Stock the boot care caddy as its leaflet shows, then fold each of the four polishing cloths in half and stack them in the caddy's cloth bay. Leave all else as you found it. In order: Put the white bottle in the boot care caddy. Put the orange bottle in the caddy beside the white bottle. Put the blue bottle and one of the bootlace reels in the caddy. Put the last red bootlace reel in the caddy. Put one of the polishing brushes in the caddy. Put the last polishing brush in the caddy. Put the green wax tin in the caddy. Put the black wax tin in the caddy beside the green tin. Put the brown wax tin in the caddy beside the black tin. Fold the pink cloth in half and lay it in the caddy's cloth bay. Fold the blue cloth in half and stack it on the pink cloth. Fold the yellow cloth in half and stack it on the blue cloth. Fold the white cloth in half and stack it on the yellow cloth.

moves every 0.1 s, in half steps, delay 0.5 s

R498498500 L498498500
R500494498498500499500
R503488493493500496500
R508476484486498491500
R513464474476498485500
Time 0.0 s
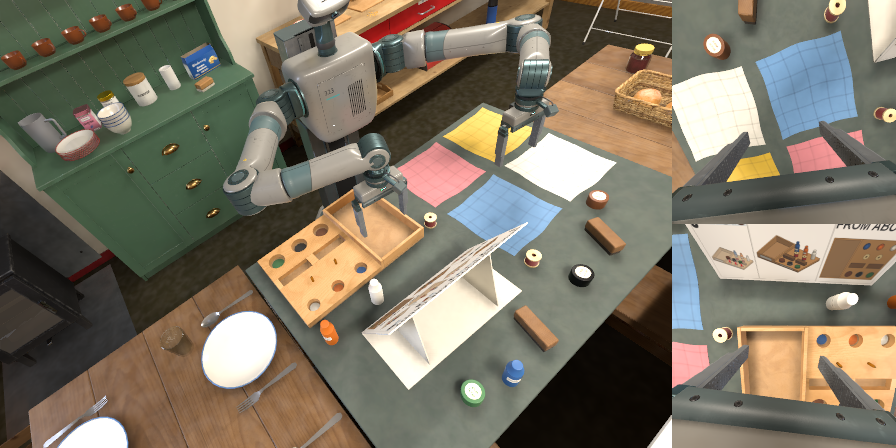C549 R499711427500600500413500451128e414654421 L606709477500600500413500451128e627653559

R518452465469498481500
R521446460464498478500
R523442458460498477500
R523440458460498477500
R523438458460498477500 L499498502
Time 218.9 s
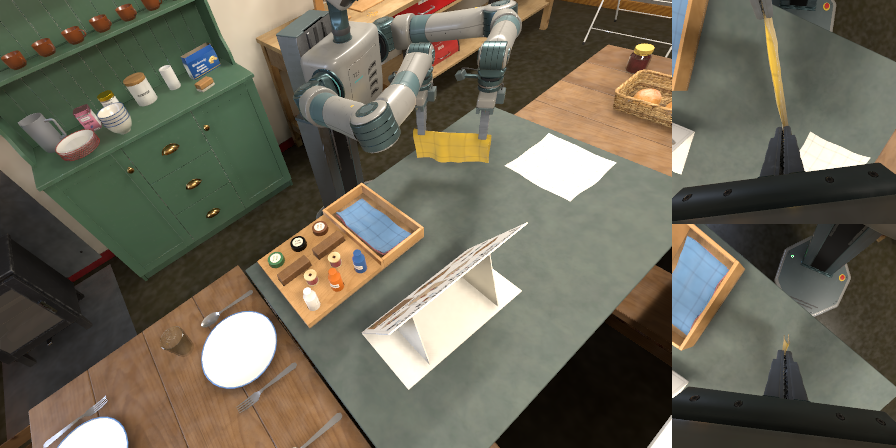C549 R535701510500600501543499590002e492633437 L580701489500600500543500590003e611646567

B500500434
B500500443
B500500454
B500500465
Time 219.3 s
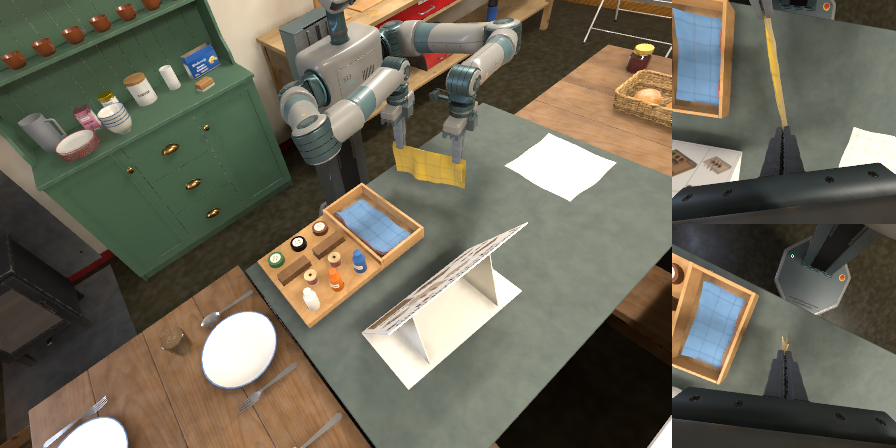C549 R515701498500600500563499578002e456633437 L553701467500600500563500578003e603646536

L503498503 B500500477
B500500489
hold
hold
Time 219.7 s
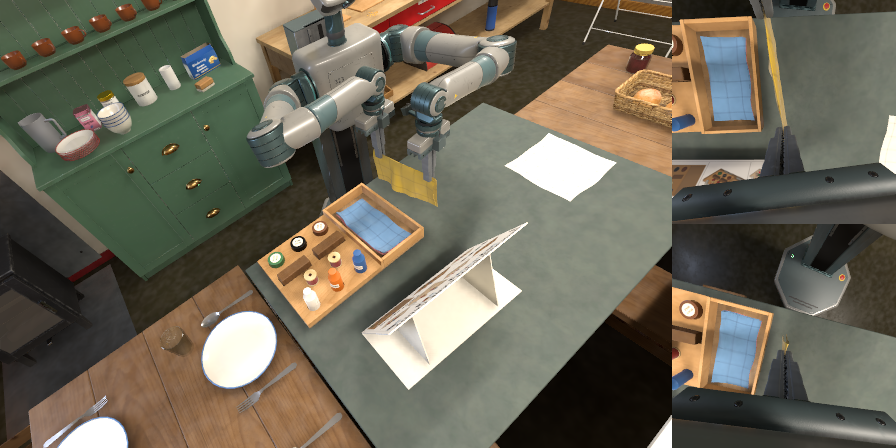C549 R499701491501600500575499566002e431633441 L532701455500600500575500566003e592646515

hold
hold
hold
hold
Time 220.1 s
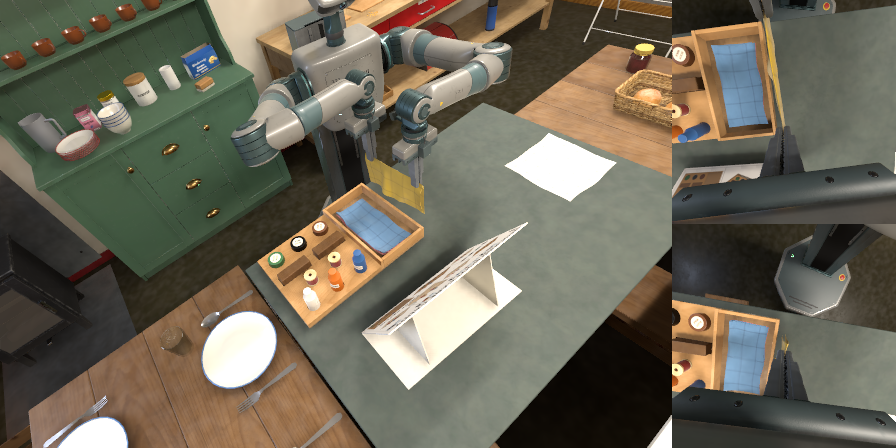C549 R495701490501600500578499563002e425633443 L526701452500600500578500563003e589646510

hold
hold
hold
hold
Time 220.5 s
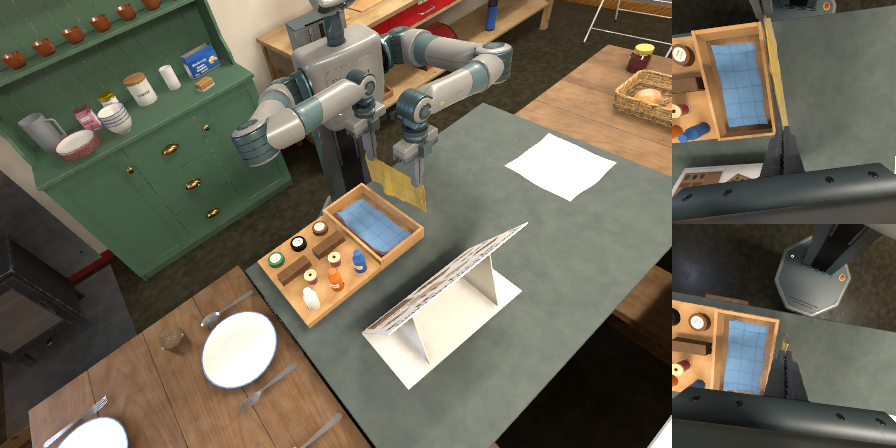C549 R495701491500600500578499563002e425633443 L527701452500600500577500563003e589646510

hold
hold
hold
R496500499 L493498497
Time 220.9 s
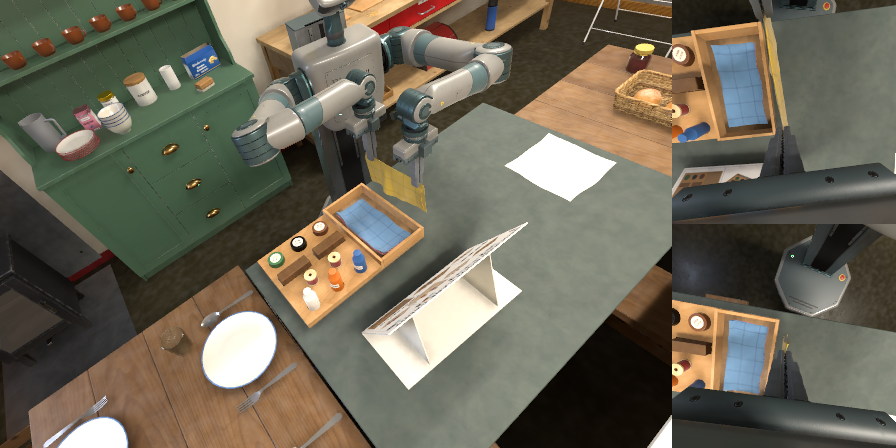C549 R495701491500600500578499563002e425633443 L527701452500600500577500563003e589646510

R488500493500502500500 L486500493500502500500
R476502485 L474502484
R466502479500504500500 L464504476500504500500
R461504474 L456504469
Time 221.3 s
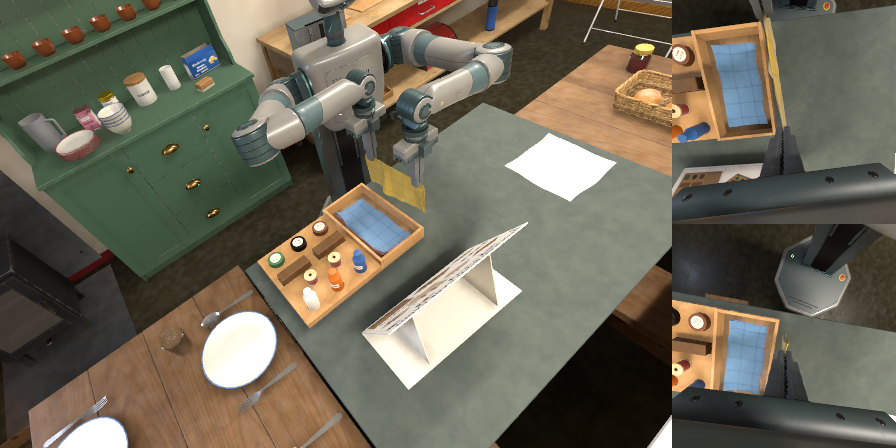C549 R495701491500600500578499563002e425633443 L527701452500600500577500563003e589646510

R461506472500504500500 L455506467498504500500
R465512475 L461510472
R471518482 L468518479498504500500
R481526488499502502500 L478526485
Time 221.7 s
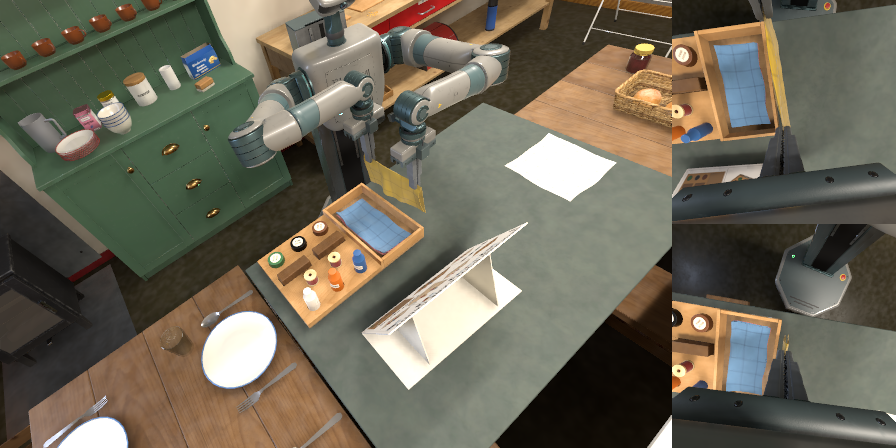C549 R492702488501600500578499562002e420634443 L523702450500600500578500562003e585646507

R486532491 L488534491
R493536496 L493536496
R496536499 L496534499
R496534501 L496534499
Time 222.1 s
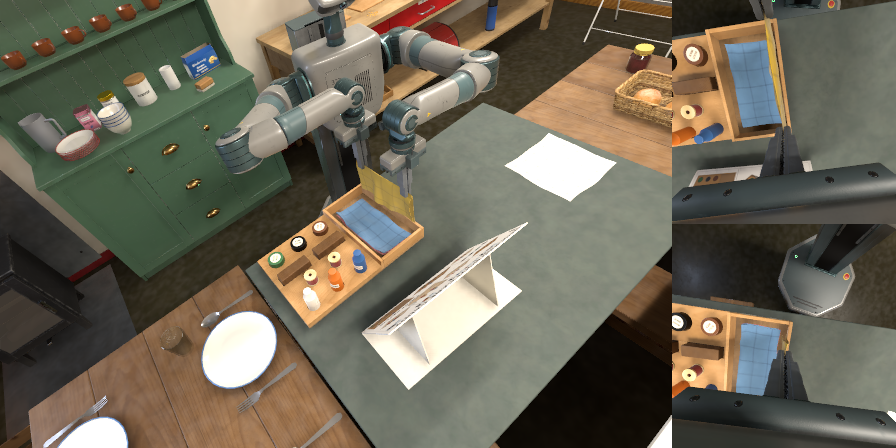C549 R485704483501600501579499561002e411638443 L515704444500600500580500561003e577647503

R496532499 L496534499e492518494
R491532496 L491532496e488516493
R486530491 L488528491e481516490
R479528489 L481528488e472516486
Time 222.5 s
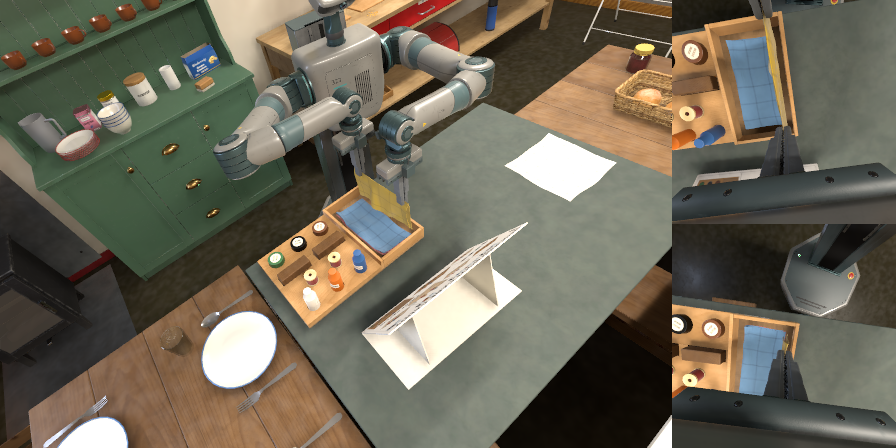C549 R484710482500600500580500561002e410642442 L514710443499600500580501560003e575651502

R476528483 L476528483
R473528482 L473528482
R473530480 L473528480
R473532482e456522506 L473530482
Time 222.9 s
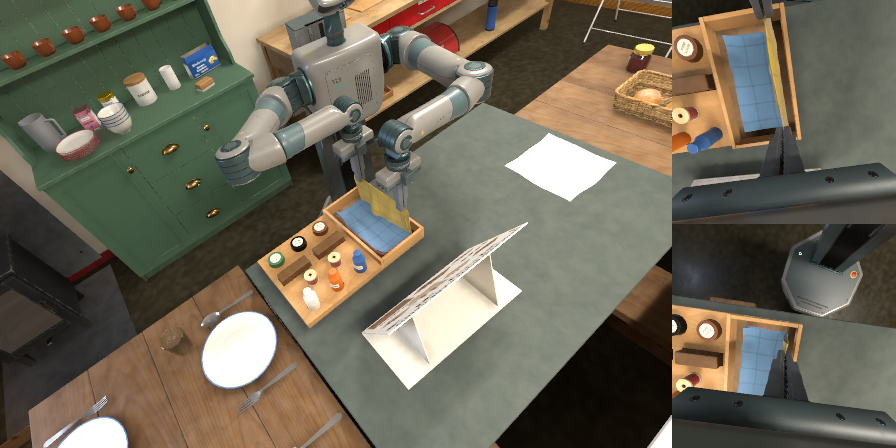C549 R482716481500600500580500560002e408646442 L512716442499600500580500560003e574654501

R473532482 L473532480
R471530482 L473532482
R471530482 L473532480
R471532480 L473532480
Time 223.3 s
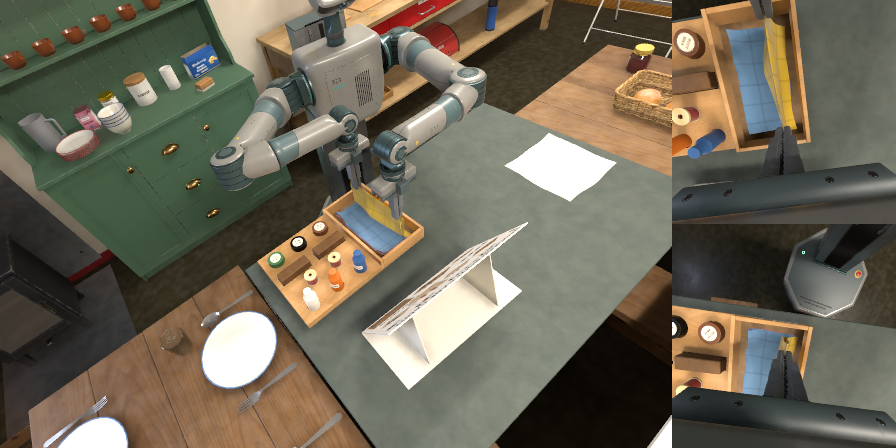C549 R478721477500600500580500560002e401651443 L508721438499600500580500560003e568657499

R473532480 L473530480
R473532480 L473530480
R473532480 L473530482
R473530482 L473530482
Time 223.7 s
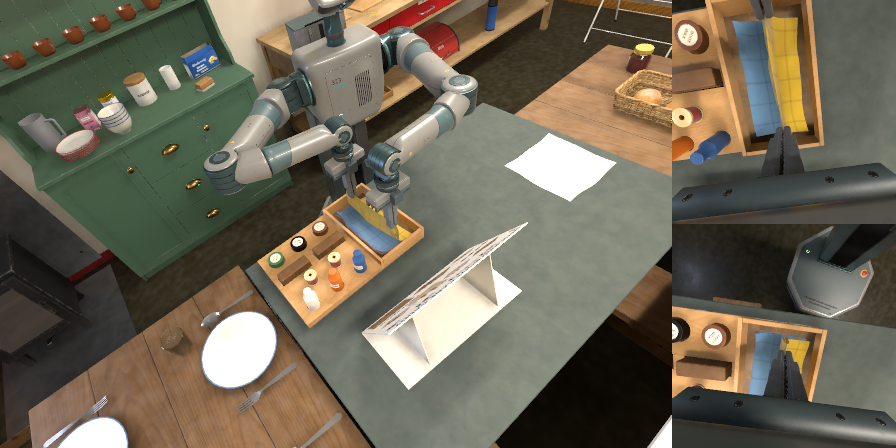C549 R473727474500600500580500560002e394654444 L503727435499600500580500560003e562660497

R476528485 L478528485
R481526488 L480528486
R483524490 L485524489
R488520493 L488518493
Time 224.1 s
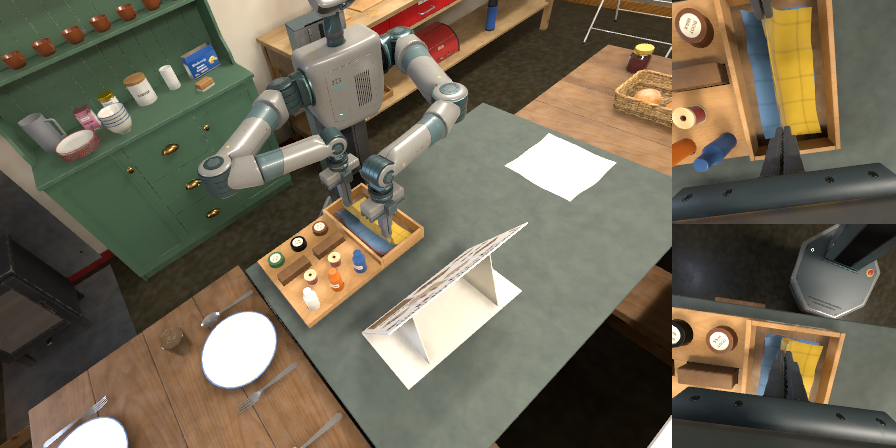C549 R468733470500600500580500561002e387658446 L498732431499600500580500560003e555664495

R491514496 L493512496
L496506499
hold
hold
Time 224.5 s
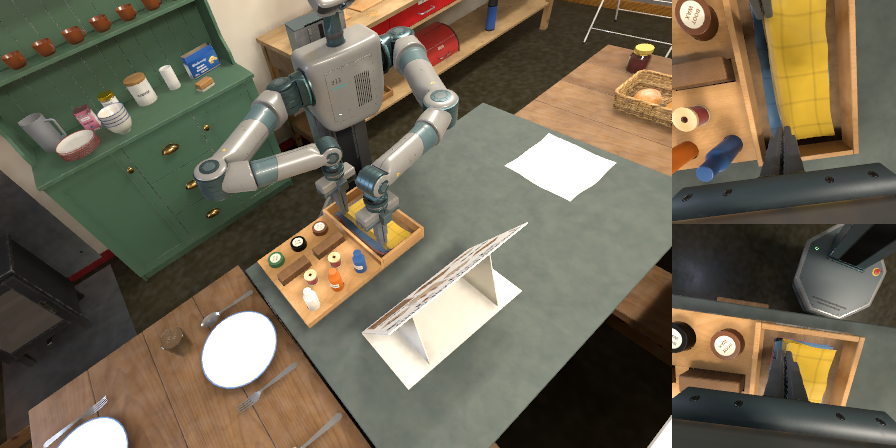C549 R464738467500600500580500560002e383662448 L494738428499600500580500560003e549667494

hold
R500498502500500500510 L500498502500500500510
R500498502500500500505 L501498504500500500505
R500498502500500498508 L501498504
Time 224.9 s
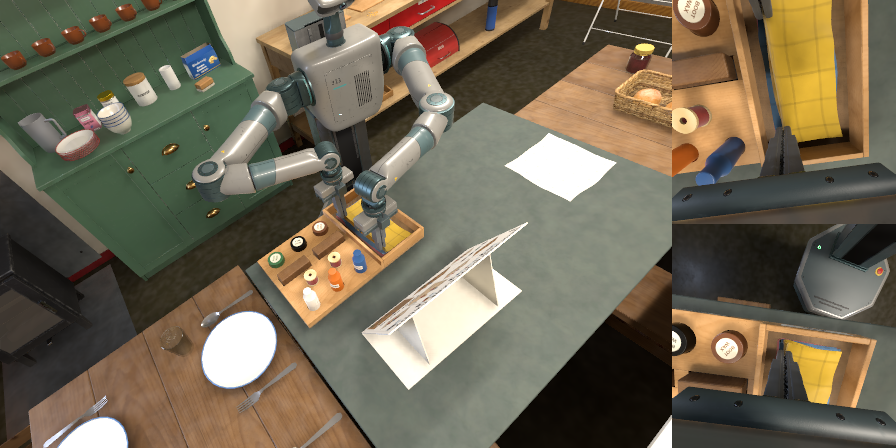C549 R463740466500600500580500560002e381663449 L493740427499600500580501560003e547668493

L501498504500500500508
R501498504500500500500
hold
hold
hold
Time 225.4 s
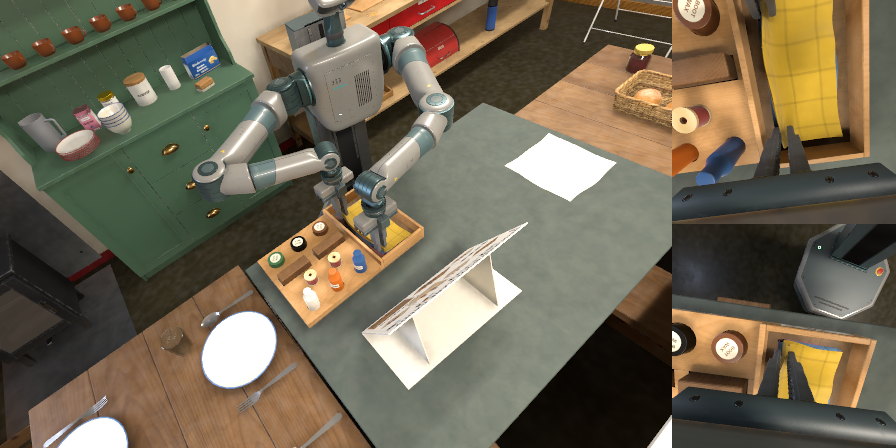C549 R463740466500600500580500560013e381663449 L493740427499600500580500560005e547668493

R500496502500500500506 L500496502500500500507
R500496500 L499494502
R498492499 L496492501
R493488497 L493488497
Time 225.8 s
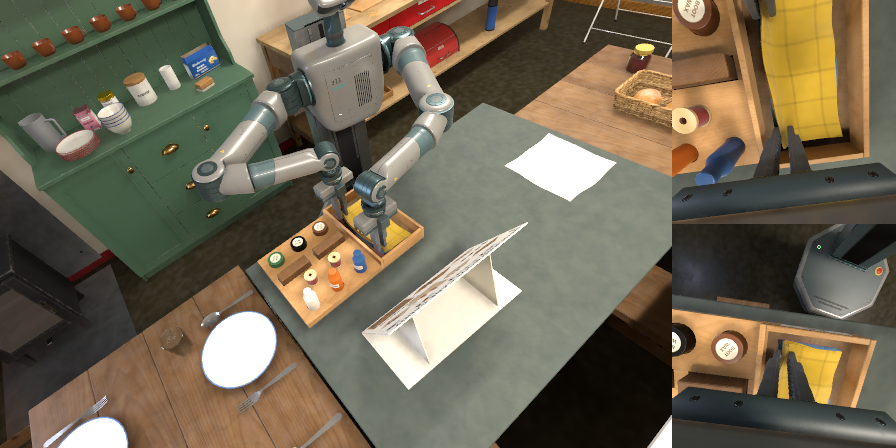C549 R463740466500600500580500561013e381663449 L493740427500600500580500560013e547668493

R493478496 L493480497
R493470497e487478505 L493470497
R498458499500500500503 L498456500498500500503
R501444504 L503442503
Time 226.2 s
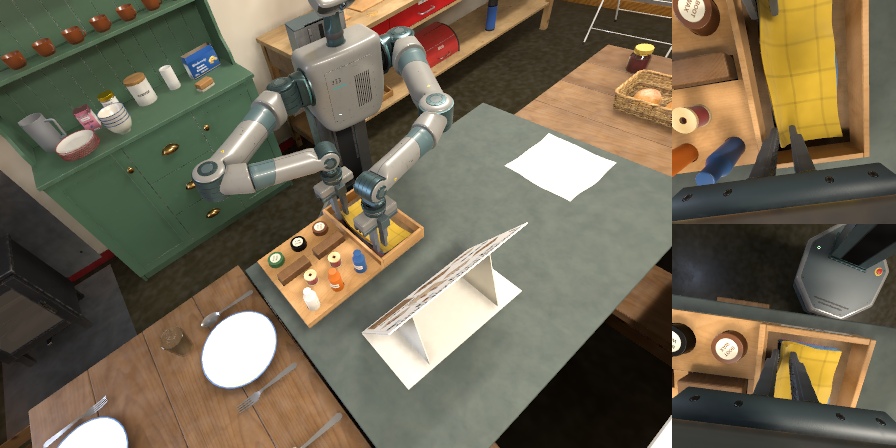C549 R463739466500600500580499561019e380663449 L493739427500600500580500560020e547668493

R508430508500500500505 L511428510500500500504
R516414515 L516414515e515448505
R520414516 L518414516500500500503
R518426516 L518426514
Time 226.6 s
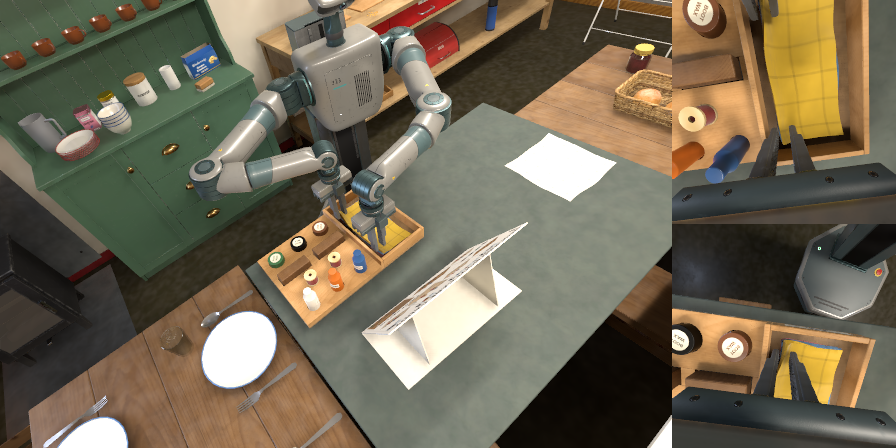C549 R462736465500600500580499561019e379660450 L492736426500600500580500560020e545666493

R513450511 L513450511
R506474509 L506472509
R501490504500500500503 L501490506
hold
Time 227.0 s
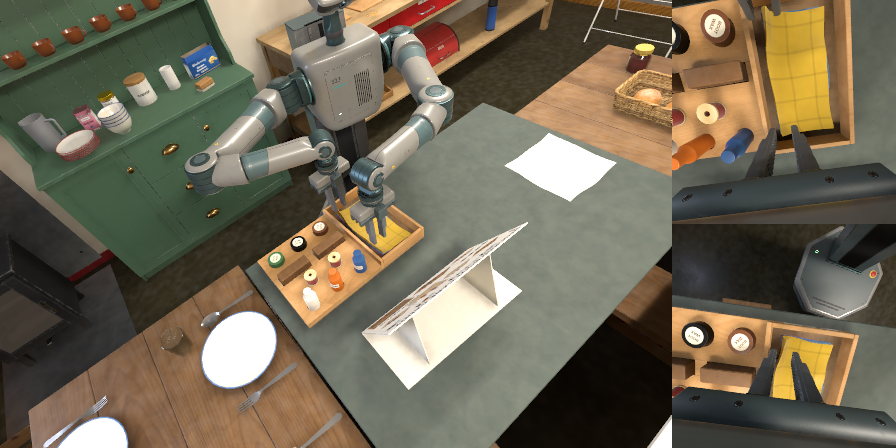C549 R463724466501600500580499560027e380653449 L493724427500600500580501560030e548657494

hold
hold
hold
hold
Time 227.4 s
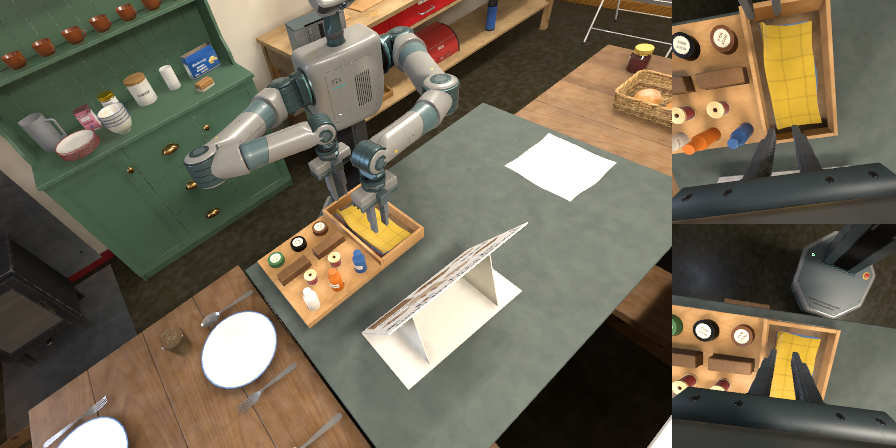C549 R465716467501600500580499561027e382650449 L495716428499600499580501560030e550654494

B501500503
B504501512
B508503526
B513505540
B517507552
B521508563
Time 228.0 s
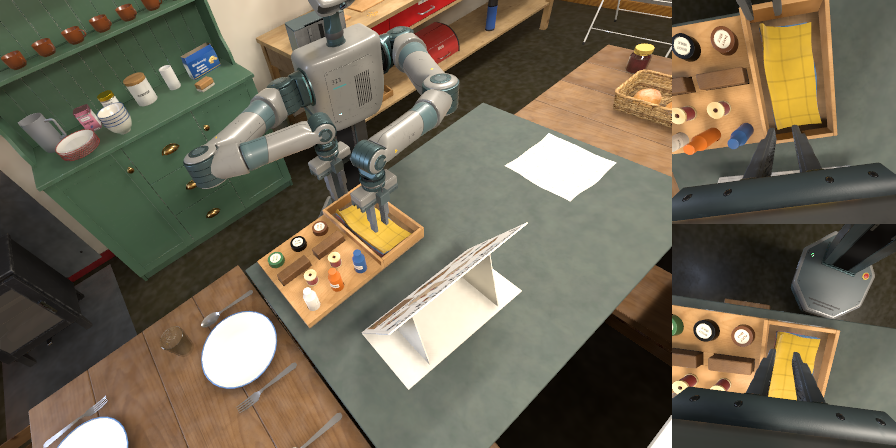C549 R465716467501600500579499561030e382650449 L495716428500600500580501561030e550654494

B523509571
B524509577
B524510579
B524510579
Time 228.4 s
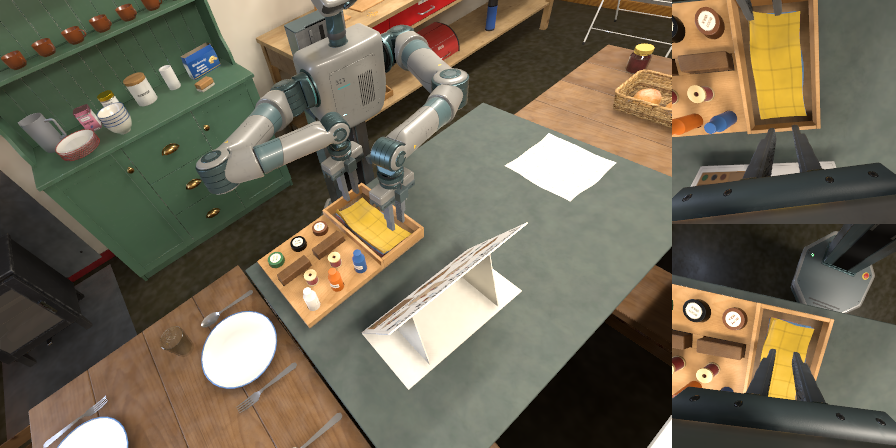C549 R481716464501600500573499569030e401650437 L515716428500600500573500568030e564654499

L499496504 B524510575
B522509570
B520507561
B516506551
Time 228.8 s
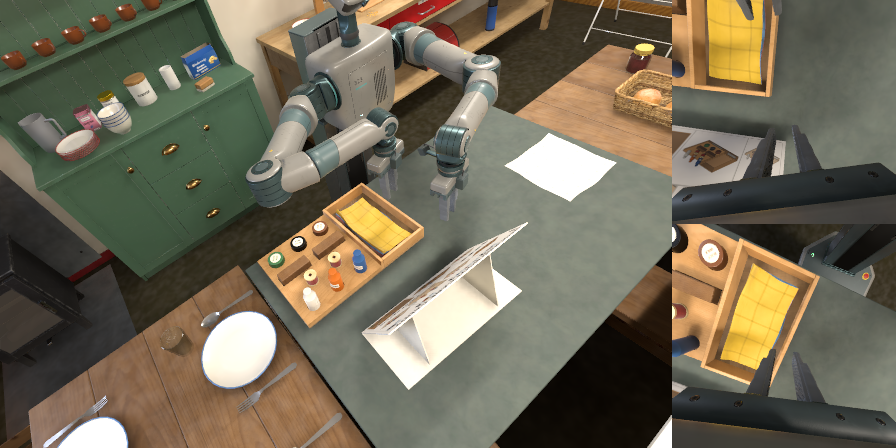C549 R515716462501600501557499582030e443650419 L556716434500600500557501582030e588654514

B512504538
B507503524
hold
hold
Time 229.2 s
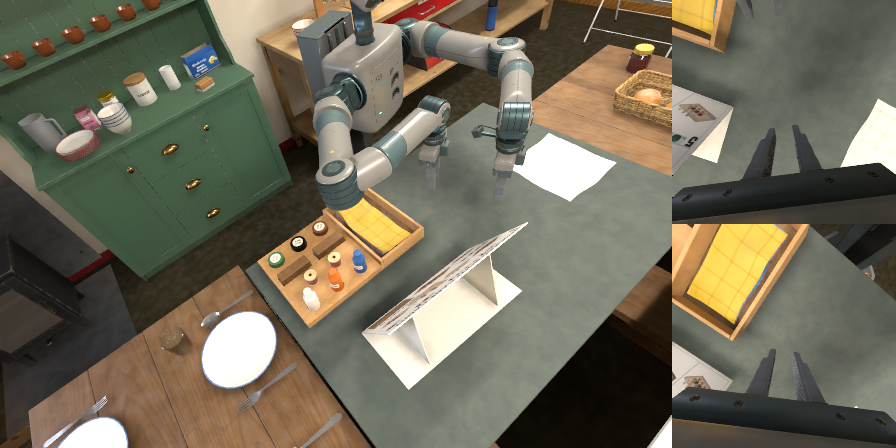C549 R548716467500600501539499592030e484650410 L593716448499600499539501592030e608654533

R499498502
hold
hold
hold
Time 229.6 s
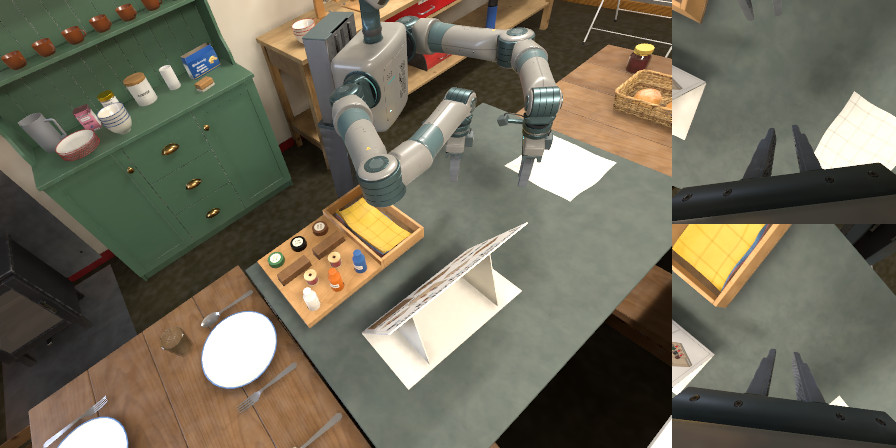C549 R559716471500600501532499595030e501650409 L606716456499600499532501595030e615654541

hold
hold
R507500504500496500500 L509500512500496500500
R520502508500490500503 L526502523500490500503
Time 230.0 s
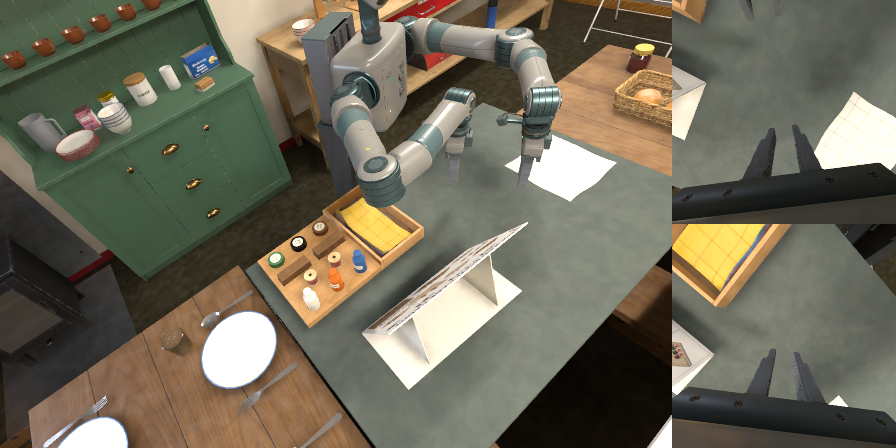C549 R559716471500600501532499595030e501650409 L606716455500600499532501595030e615654541

R544506510500482500500 L551506542500482500500
R563508514500474500503 L573510557500474500500
R577512515500468500500 L588512570500468500500
R586514517500466500503 L596514576500466500504e558508571
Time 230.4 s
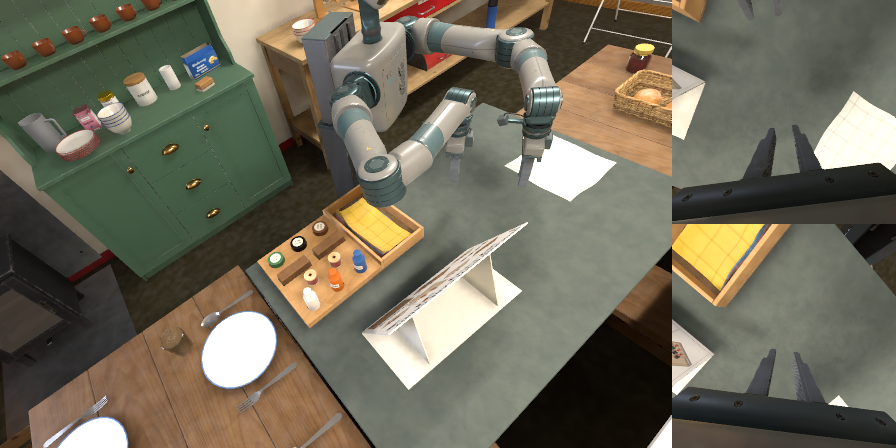C549 R559716471500600501532499595030e501650409 L606716456500600499532501595030e615654541

R590516516500464498500 L597514580500464500500
R592514517500464498500e578508527 L597512580500464500503
R594512517500462498500 L593512581500462500500
R596514517498462499504 L591514581500462500500
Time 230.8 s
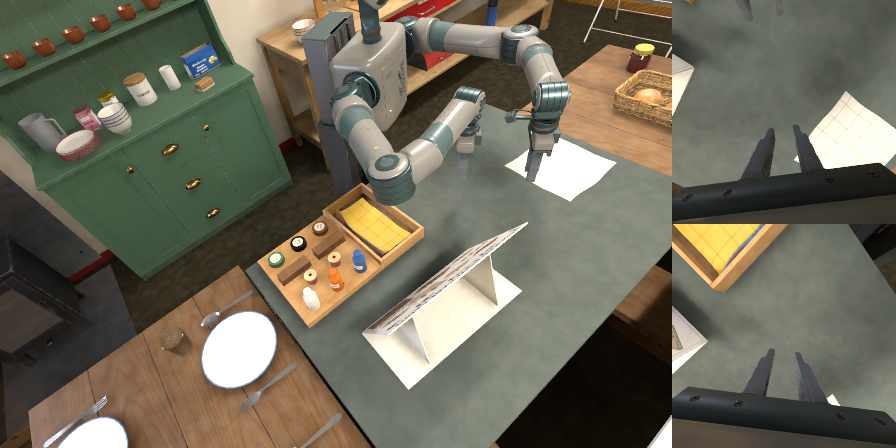C549 R568718473500600501519499598035e510651411 L617718464500600499519501598033e623656549

R598516516498462499500 L591516581500462500500
R601516518500464498503 L591516581500464500505
R603514517500464498500 L589514580500464500500
R603514519500464498500 L585514581500462500500
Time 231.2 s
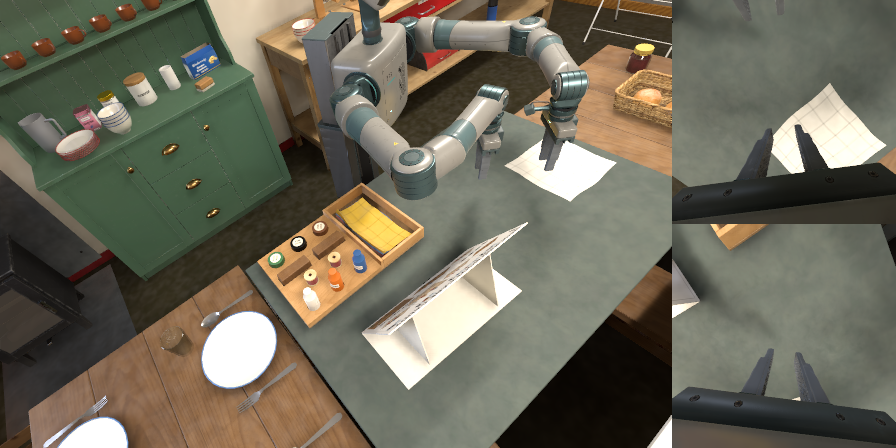C549 R584720475499600501497499600038e523652416 L634720477500600499497501600040e633656563

R607514518500462498500 L582512579500462500500e524510560
R607514520500462498504 L582514577500462500504e521506555
R605518521500464498500 L579518574500466500500
R599522520499468496500 L574522569502468500500
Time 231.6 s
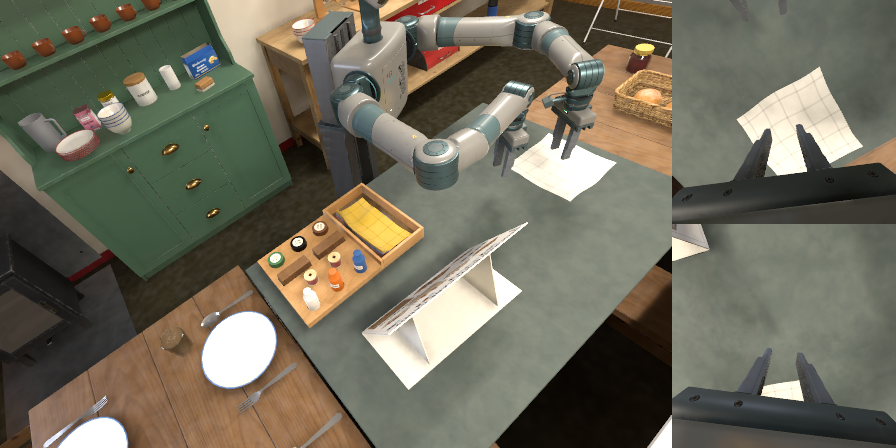C549 R602724478499600501475499597045e537655423 L649723490500600499475501597045e639659576

R585530521499476496500 L565530559502476500500
R571534520499484496500 L554534547502484500500
R547532518500492498500 L538532530500492498500
R527526512 L523524519
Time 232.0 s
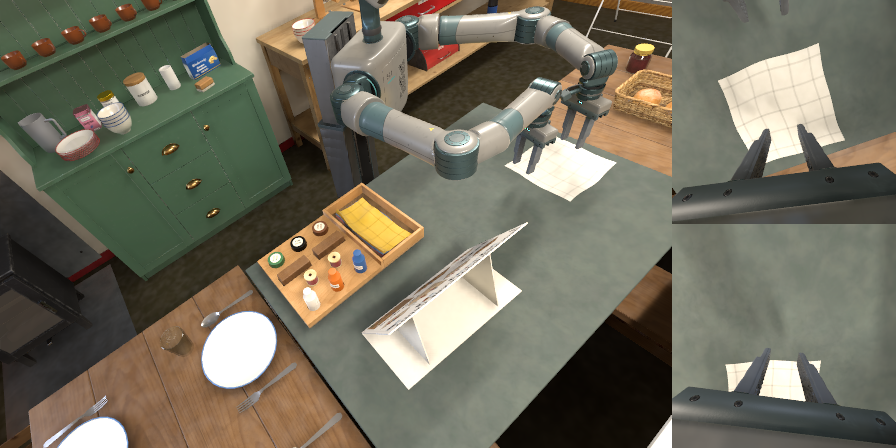C549 R620726481498600501454498589049e551657432 L664726503500600499454501589049e644660587

R512514506 L510514508
hold
hold
R498498500
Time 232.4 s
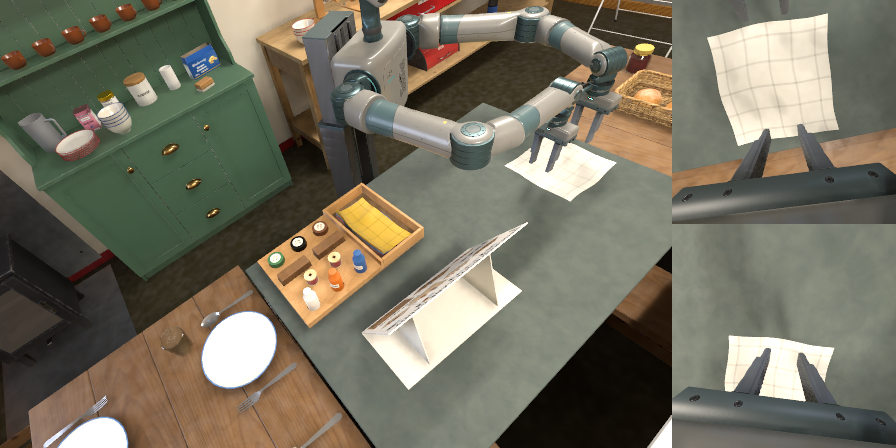C549 R633732484499600501444499583049e560660441 L674732512500600500444500583049e645664593

hold
hold
hold
hold
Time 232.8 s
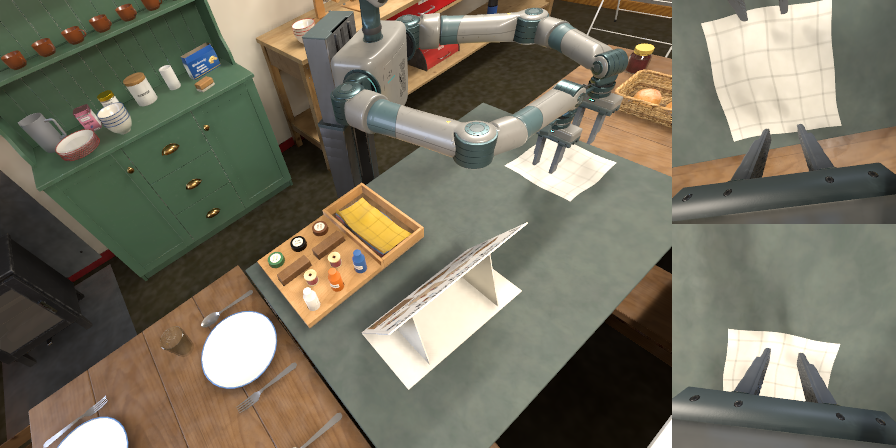C549 R635734485499600501444499583049e561662442 L676734513501600499444501583049e645665594

L496496499
hold
hold
L498498500
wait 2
R498508499 L498508500
R495520497 L498520499
